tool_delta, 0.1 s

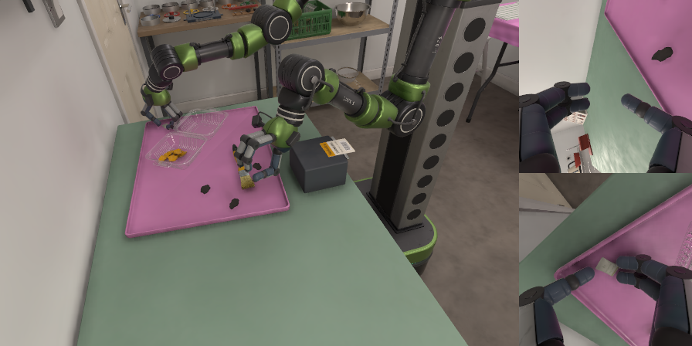R -357 567 945, -1 100 0, 95 1 -30, 27, tips 0 -23 129, 12 22 130, -12 21 130. L -58 452 535, -65 45 -61, 33 89 31, 39, tips 0 29 129, 12 -27 130, -12 -27 131. Base. Camera 1411, -5 64 77, 100 7 0

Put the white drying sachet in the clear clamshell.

R501502505499500500493t500504501i500495500m500495500 L500500501500500500499t500500500i500499500m500500500 B500500500
